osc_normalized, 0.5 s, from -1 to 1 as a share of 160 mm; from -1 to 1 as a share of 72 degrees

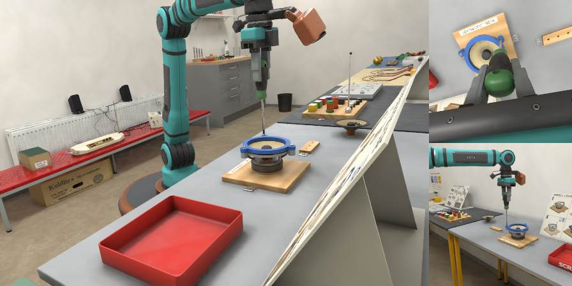R 732 -59 256, 0 0 -100, -26 97 0, 31. Camera 1368 -647 346, -80 53 -30, 57 82 -8

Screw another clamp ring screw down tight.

[0.004, 0.004, -0.001, 0.004, 0.004, -0.812, 0.59]
